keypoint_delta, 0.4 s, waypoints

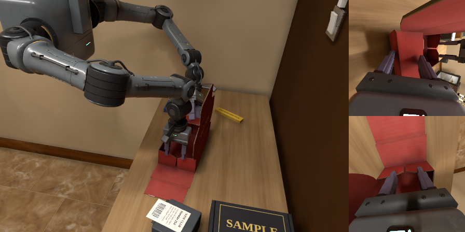R 36 716 786, -1 100 1, -96 -1 30, 54. L 125 712 1014, 3 71 -71, -48 -61 -63, 63. Base. Camera 797, 2 57 82, 100 -4 0

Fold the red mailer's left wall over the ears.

R496512501499499498507501495 L497499492506508505502499501 B500500500
